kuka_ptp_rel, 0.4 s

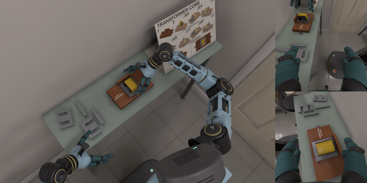R joints 48 59 -35 100 -80 81 -135, 506 -213 115, 16 62 -77, 97 -25 0, 112, tips 19 -66 131, 19 66 131, -19 67 131, -19 -66 131. L joints 41 80 -39 136 -64 55 -130, 352 111 139, 7 -76 -64, -100 -9 0, 112, tips 19 66 131, 19 -66 131, -19 -66 131, -19 66 131. Torso joints 594. Base. Camera 141 153 1075, 29 -32 -90, -64 -77 7

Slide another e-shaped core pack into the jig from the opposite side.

R: PTP_REL {A1 7.40, A2 -11.96, A3 -7.11, A4 3.28, A5 -10.23, A6 -0.60, A7 16.23}
R: GRIP(111.1)
L: PTP_REL {A1 0.01, A2 0.00, A3 0.00, A4 0.05, A5 -0.03, A6 -0.01, A7 0.05}
